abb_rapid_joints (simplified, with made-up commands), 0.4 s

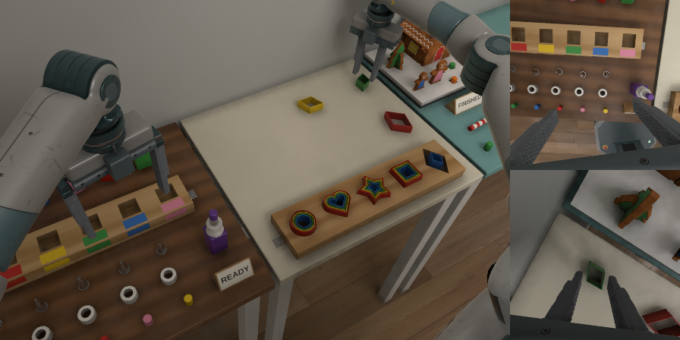R joints 96 48 -99 41 -83 90 -109, 715 -609 49, 0 1 -100, -98 -20 0, 44. L joints 115 36 -92 95 112 -101 60, 594 195 253, 0 0 -100, 0 -100 0, 128. Torso joints 570. Base. Camera 147 314 865, 47 -42 -78, -65 -76 2
T_ROB_R: MoveAbsJ [95.7,47.9,-99.2,41.0,-83.3,89.6,-109.0], v10, fine, tool0;
T_ROB_R: g_MoveTo 43.9;
T_ROB_L: MoveAbsJ [115.5,36.2,-92.4,95.1,111.6,-100.6,60.5], v10, fine, tool0;
T_ROB_L: g_MoveTo 128.0;
Set_torso [569.7];
Set_base [0.0,0.0,0.0];

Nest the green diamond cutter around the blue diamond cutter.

T_ROB_R: MoveAbsJ [95.4,48.1,-99.2,41.6,-83.5,88.9,-108.7], v10, fine, tool0;
T_ROB_L: MoveAbsJ [115.4,36.2,-92.4,95.1,111.6,-100.6,60.5], v10, fine, tool0;
